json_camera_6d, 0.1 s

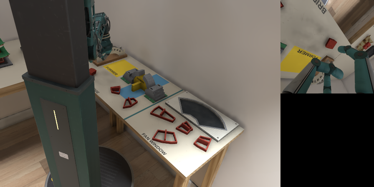R -237 -188 1319, -37 58 72, -73 -66 16, 60, tips 0 30 107, 37 21 153, -37 21 153. Base. Camera 759, 6 -80 -60
{"arm": {"position": [-0.237, -0.188, 1.319], "rotation": [-0.572, 0.467, -0.674, -0.730, -0.664, 0.159], "gripper": 0.060, "thumb": [0.000, 0.030, 0.107], "index": [0.037, 0.021, 0.153], "middle": [-0.037, 0.021, 0.153]}, "base": [0.000, 0.000, 0.000]}

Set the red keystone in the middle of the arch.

{"arm": {"position": [-0.270, -0.175, 1.346], "rotation": [-0.542, 0.473, -0.694, -0.740, -0.660, 0.129], "gripper": 0.060, "thumb": [0.000, 0.030, 0.106], "index": [0.037, 0.021, 0.153], "middle": [-0.037, 0.021, 0.153]}, "base": [0.000, 0.000, 0.000]}
